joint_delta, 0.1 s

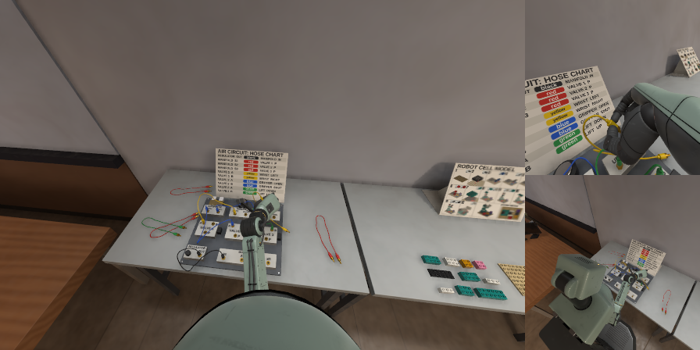R joints -9 0 111 -29 -55 82, 672 33 174, 65 28 -71, 54 -82 17, 0, tips 22 42 128, 24 67 131, 8 55 75, -14 52 67. Torso joints 755. Base. Head 3 44. Camera 112 4 889, 72 4 -70, 5 -100 0

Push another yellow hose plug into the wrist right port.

R452501457418512676500t504519490i504482489m500499500r500500500 B500500500
